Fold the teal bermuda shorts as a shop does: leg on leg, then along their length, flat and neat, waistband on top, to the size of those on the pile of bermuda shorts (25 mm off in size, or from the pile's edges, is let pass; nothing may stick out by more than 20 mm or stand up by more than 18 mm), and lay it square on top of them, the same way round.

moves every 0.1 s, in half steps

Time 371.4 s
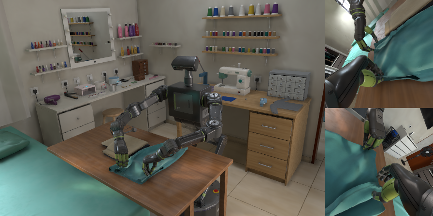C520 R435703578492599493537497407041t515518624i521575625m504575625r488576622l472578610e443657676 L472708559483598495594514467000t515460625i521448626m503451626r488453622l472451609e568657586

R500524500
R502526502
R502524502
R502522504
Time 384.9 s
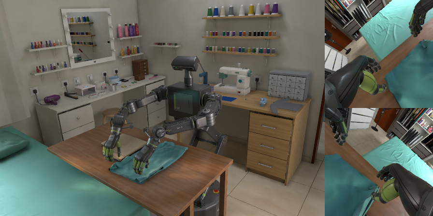C520 R423696580507600496456499410048t515515625i521578626m504579626r488579622l473581609e437652681 L463696550494600506577501564048t515485625i521422626m504422625r487421622l473419610e557641588

R512518477505494494500 L488520499506508497500
R510522481505494494500 L490522499506506497500
R506522484505494494500 L492522499506506497500
R503522490505494494500 L494524501506506497500
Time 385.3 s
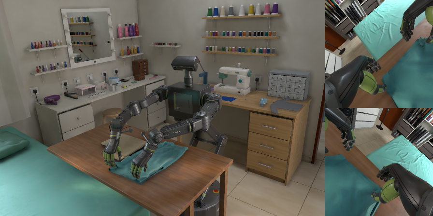C520 R425700575512599500460505409048t515515625i521578626m504579626r488579622l473581609e445652673 L460701549497599512580495559048t515485625i521422626m504422625r487421622l473419610e550645591

R503522494502494496500 L496524502504506498500
R504526498 L498526502
R504528502 L500526502
R500530504500500500500 L500526504
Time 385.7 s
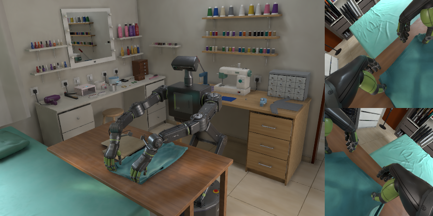C520 R426706574514599502463507408048t515515625i521578626m504579626r488579622l473581609e450654669 L459707549499599514582493557048t515485625i521422626m504422625r487421622l473419610e547649593

R500528502 L500524504
R504526502 L500520502
R504522504 L502518502
R501514506 L502512502
